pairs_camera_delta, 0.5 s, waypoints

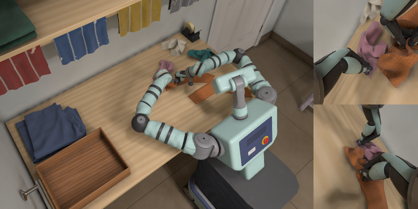R 133 -132 1586, -4 55 83, -83 -48 28, 0, tips 19 44 101, 20 56 108, 4 32 99. L 18 -128 1585, -3 54 84, 25 82 -52, 0, tips 12 -43 103, 18 -40 105, 4 -37 104. Base. Camera 2052, 2 -56 -83

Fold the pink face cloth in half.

R: position x=+1 y=+4 z=+8 rotation rx=-0.3 ry=+0.9 rz=-0.7 thumb thumb_x=-2 thumb_y=+23 thumb_z=-15 index index_x=-5 index_y=-37 index_z=-17 middle middle_x=+0 middle_y=-1 middle_z=-1 | L: position x=-1 y=-7 z=-5 rotation rx=-0.5 ry=-2.1 rz=-4.1 grip=+41 thumb thumb_x=+1 thumb_y=+32 thumb_z=+1 index index_x=+1 index_y=-28 index_z=+1 middle middle_x=-1 middle_y=-31 middle_z=+2 | base forward=+0 left=+0 turn_left=+0.0
